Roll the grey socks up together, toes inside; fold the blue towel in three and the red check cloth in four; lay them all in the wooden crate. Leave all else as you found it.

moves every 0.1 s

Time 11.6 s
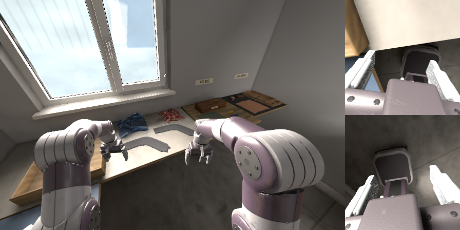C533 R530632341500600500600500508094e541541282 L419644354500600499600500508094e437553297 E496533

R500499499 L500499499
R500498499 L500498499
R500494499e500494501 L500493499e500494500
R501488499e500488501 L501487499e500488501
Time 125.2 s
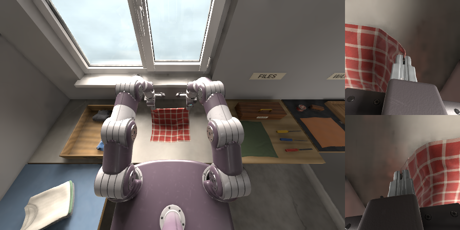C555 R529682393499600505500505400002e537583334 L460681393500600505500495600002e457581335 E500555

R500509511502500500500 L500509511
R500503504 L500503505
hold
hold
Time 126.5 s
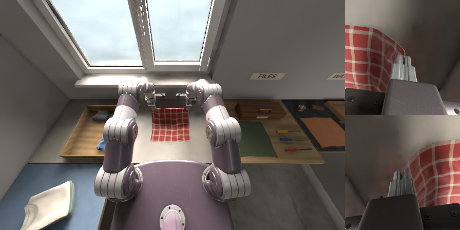C555 R529684395499600506501506400002e538586336 L460683394501600506500494600002e457584336 E500555

R500496473497500500500 L500496472497500501500
R500496463496500499500 L500496462496499501500
R500499456496500499500 L499499456496499500500
R500503454497500500500 L499503454497500500500
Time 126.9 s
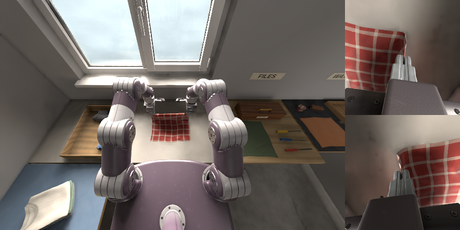C555 R529684379500600501501501400002e537577331 L460683379500600502499498600002e457575332 E500555

R500508455e498483491 L500508454e501492493
R500512456 L500512455
R500517458 L500517457
R500522460 L499521459499499500500
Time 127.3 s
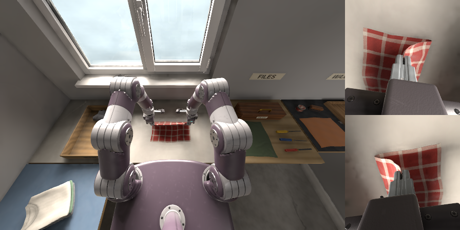C554 R529691361500600501501501400002e536572327 L460690360500600501499499600002e458571328 E500555

R500524464 L499523463
R500525468 L500525467
R500524473 L500525473500500501500
R500522478 L500522478
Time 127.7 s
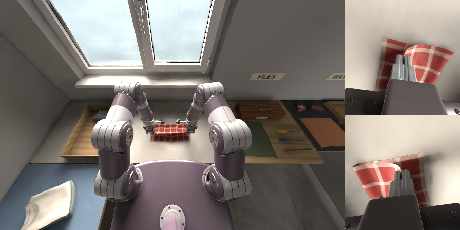C554 R529702348500600500501500400002e534577328 L460701347500600500499500600002e459576328 E500555

R500520482 L500519481
R500517486500499500500 L499516485
R500511490 L499512490
R501507493 L500508493
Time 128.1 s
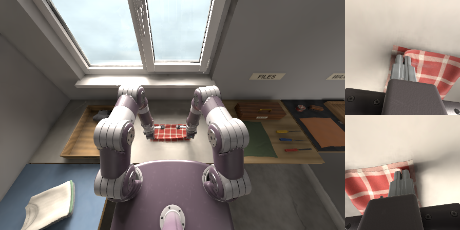C555 R529709343500600500502500400002e533583329 L460708342500600500499500600002e460582330 E500555

R501503496 Le501503506
L500500498
hold
hold
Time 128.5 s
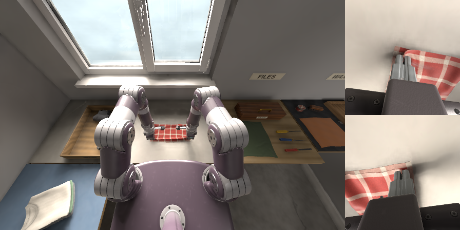C554 R529709343500600500502500400002e533583329 L460708341500600500499500600002e460582330 E500555

R500499499500500500538 L500499500500500500540
L500499500500500500540
L500499499500500500540
L500499499500500500512
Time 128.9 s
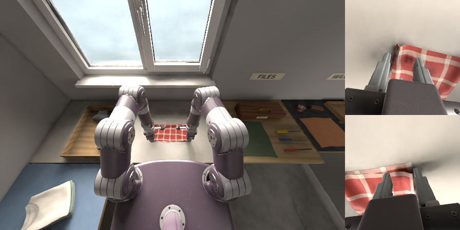C554 R529709343500600500502500400040e533583329 L460708342500600500499500600042e460582330 E500555

hold
hold
R500499500
R500496500 L500496499
R500493499 L500492499
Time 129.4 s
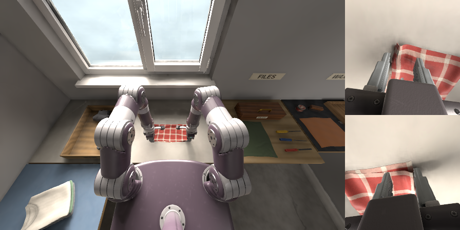C555 R529708343500600500502500400040e533583329 L460707342500600500499500600044e460582330 E500555

R500486499 L500485499
R501479499 L500478499
R505471500500499500500 L500473500500504500500
R511465501500497500500 L500472502500509500500
